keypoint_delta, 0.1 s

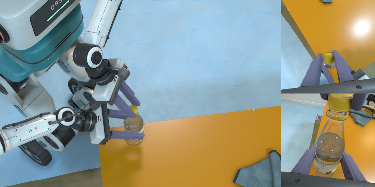R -11 1382 649, 86 50 13, 15 0 -99, 57. L -25 1245 646, 45 89 -14, -30 1 -95, 31. Camera 1473, 0 87 49, 100 0 0

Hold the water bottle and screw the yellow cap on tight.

R500500500501500495500500504 L500500500501501504499501496
